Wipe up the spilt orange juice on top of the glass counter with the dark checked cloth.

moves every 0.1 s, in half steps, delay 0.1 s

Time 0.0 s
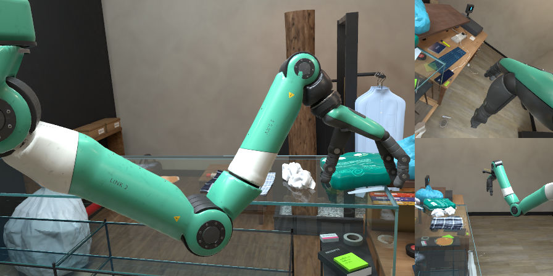C512 R577564438500600500597500475119t521486652i530630654m506630655

hold
R494500508500496500500t500506501i500494501m500494500
R487500525500490500500t500511501i500489501m500488500
R475502546500480500500t500511501i500487501m500488500
R465504563500472500500t500512500i500489500m500488500
R459502573500468500500t500502500i500501500m500499500
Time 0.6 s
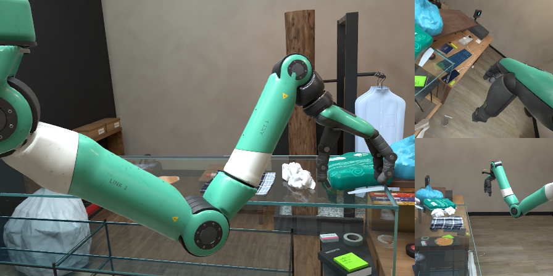C512 R573564446500600500599500486099t521498653i530617655m506618654

R456502579500464500500t500508501i500497500m500497500
R455502581502464501500t500503500i500498500m500497500
R454504583501464503500t500504500i500497500m500495500
R456504583501464503500t500502500i500497500m500495500
R457502582502464501500t500503500i500498500m500499500
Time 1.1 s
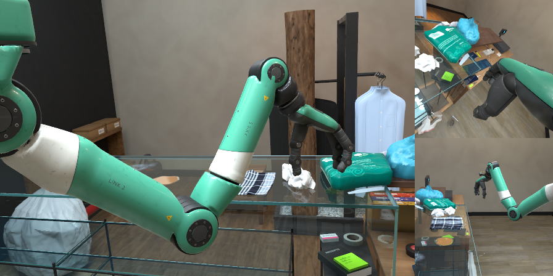C512 R561565468500600499598500520087t522505654i530613655m506612655

R455502581502462501500t500513500i500492500m500496500
R454502583502462501500t500500499i500498500m500499500
R454502583502464501500t500505500i500496500m500496500
R455502581502464501500t500493500i500502500m500501500
R457502582502464501500
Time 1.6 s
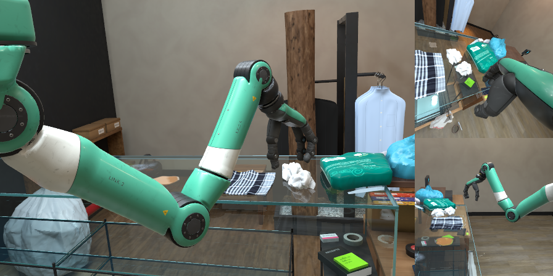C512 R547566493500600499583500556076t522511654i530607655m506608655

R456502583502464501500
R454502583502464501500
R455504581502464501500
R457506582502464501500
R457508582502464501500
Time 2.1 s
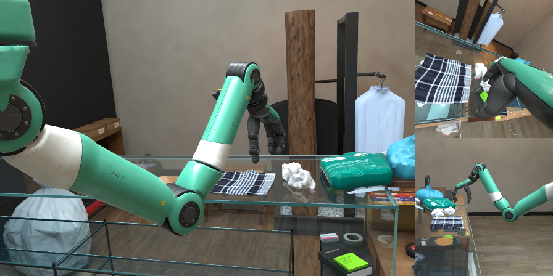C512 R534567516500600499559501581083t521506654i530609655m506610655

R456516579502464501500
R456524579502464501500
R460530574502464501500
R466536566503466499500
R473538551503476499500
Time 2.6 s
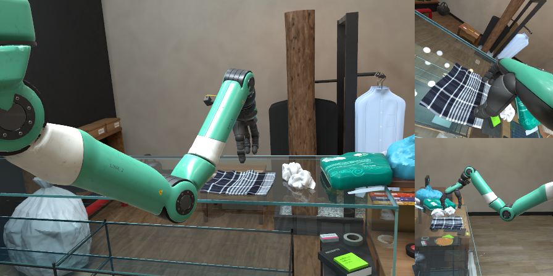C512 R523574537500600499528501596083t521506654i530609655m506610655

R482532536502490501500
R489520519
hold
hold
hold
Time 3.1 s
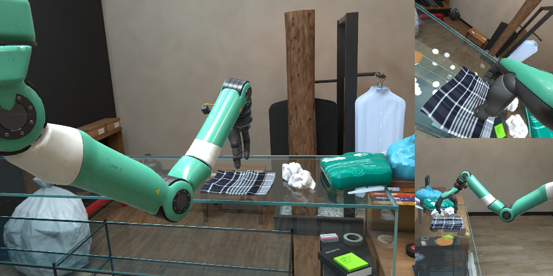C512 R520579542500600500524500597083t521506654i530609655m506610655

hold
R500512500
R499526502
R498538504
R497542503
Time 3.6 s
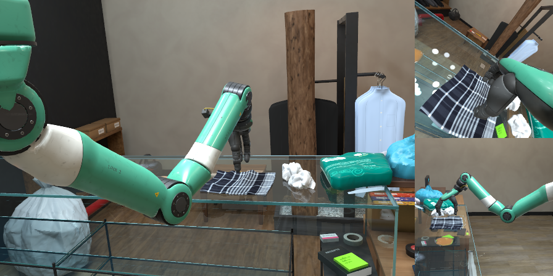C512 R520583542500600500524500597083t521506654i530609655m506610655

R497544501
R497542501
R497536501
R497530501
R499520502
